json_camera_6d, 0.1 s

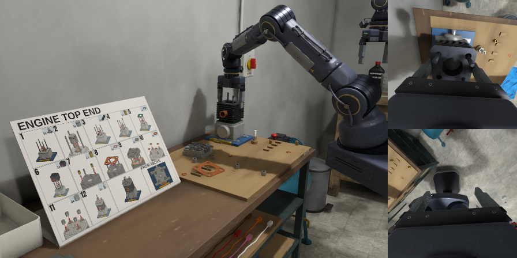R 725 -276 1309, 0 96 27, 96 -8 28, 110. L 158 -108 1404, -1 96 27, 80 16 -57, 94. Base. Camera 1298, 0 -96 -27
{"right": {"position": [0.725, -0.276, 1.309], "rotation": [-0.292, -0.257, 0.921, 0.957, -0.079, 0.281], "gripper": 0.110}, "left": {"position": [0.158, -0.108, 1.404], "rotation": [0.597, -0.210, 0.774, 0.802, 0.163, -0.575], "gripper": 0.094}, "base": [0.000, 0.000, 0.000]}

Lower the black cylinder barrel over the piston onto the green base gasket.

{"right": {"position": [0.725, -0.276, 1.309], "rotation": [-0.292, -0.259, 0.921, 0.957, -0.078, 0.281], "gripper": 0.110}, "left": {"position": [0.159, -0.107, 1.404], "rotation": [0.597, -0.212, 0.774, 0.802, 0.164, -0.574], "gripper": 0.081}, "base": [0.000, 0.000, 0.000]}
